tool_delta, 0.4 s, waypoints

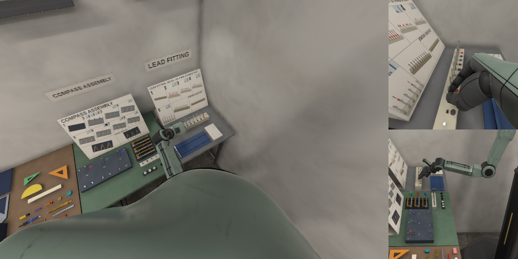R -129 808 559, -26 80 54, 92 3 40, 0, tips 20 46 147, 22 66 149, 8 52 85, -14 49 76. Base. Head 14 56. Camera 1689, 0 83 56, 100 0 0

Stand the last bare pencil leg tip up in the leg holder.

R454490472499474498501t500496501i499504501m500500505r500500504 B500500500 E499500
